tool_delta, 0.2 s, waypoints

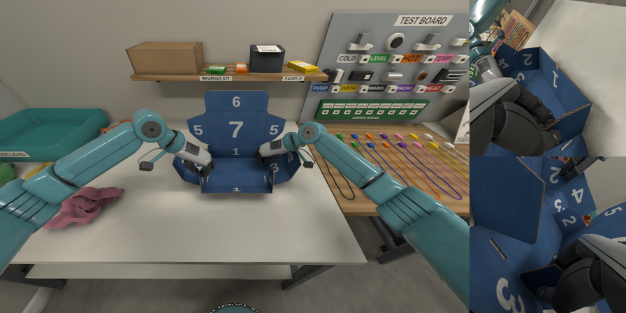R 121 459 453, -6 93 36, -100 -8 4, 0, tips 13 43 122, 21 55 124, 4 56 124. L -115 406 342, -9 98 18, -100 -9 -4, 0, tips 16 -42 122, 21 -56 124, 4 -56 123. Base. Head 0 44. Camera 1287, 0 69 72, 100 0 0

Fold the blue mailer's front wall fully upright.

R506497514501502499500t505519492i498487494m501494498 L499500501500500500500t502482492i499515494m500505498 B500500500 E500500
